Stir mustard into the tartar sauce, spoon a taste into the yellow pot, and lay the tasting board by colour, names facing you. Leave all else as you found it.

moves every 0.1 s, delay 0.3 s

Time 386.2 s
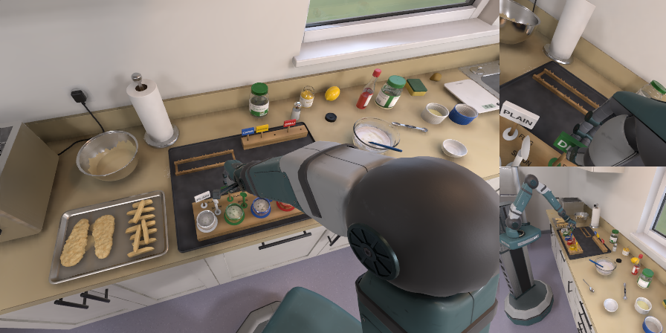C555 R486660344483598496475500597002t516536624i525552626m507554625e533543267 E540555

Rt502511497i498493498m499495497
Rt501504499i499498499m500498499
Rt500499500i500501500m500501500
Rt500497500i500504500m500503500
Rt500495500i500506500m500505500
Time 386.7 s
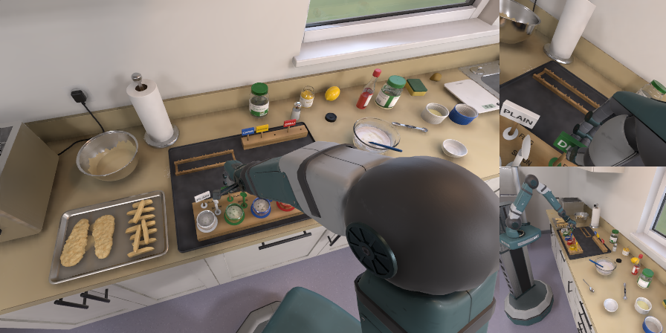C555 R486660344483598496475500597002t516536624i525552626m507554625e533543268 E540555

Rt500485500i500518500m500517500
Rt499489500i500515499m500514500
Rt499494500m499510500
Ri499503500
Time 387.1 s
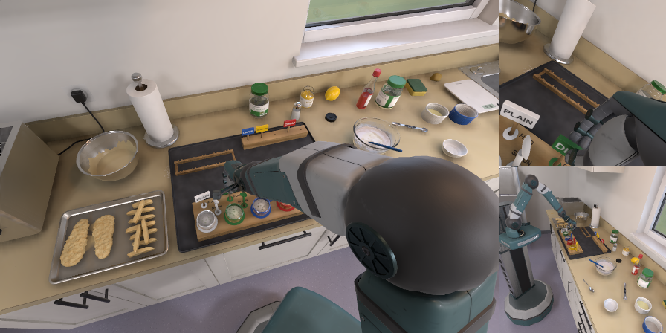C555 R486660344483598496475500597011t516531624i524557626m507558625e533543268 E540555

hold
hold
R500495500
R501488501
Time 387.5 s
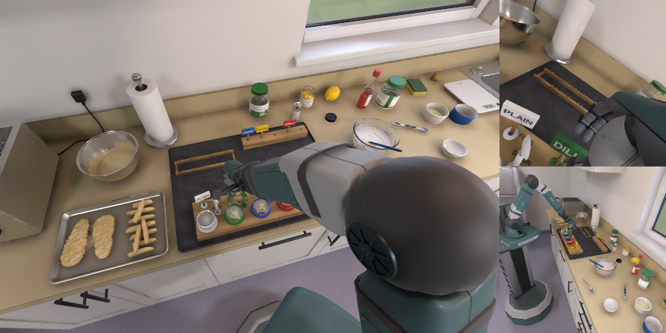C555 R486660344483598496475500597033t515523624i524571625m507570625e533543268 E540555

R502479505
R503474513501501499500
R506476528
R509483542500502498500
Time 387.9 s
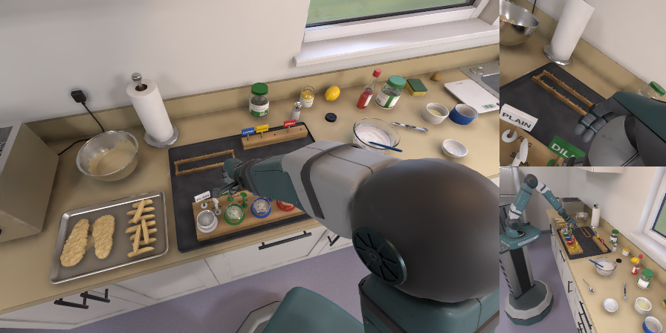C555 R486657344483599496475500597032t515523624i524570626m506570625e534542266 E540555

R511491551500503497500
R512496555501503497500
R513499556
R513500556501502498500
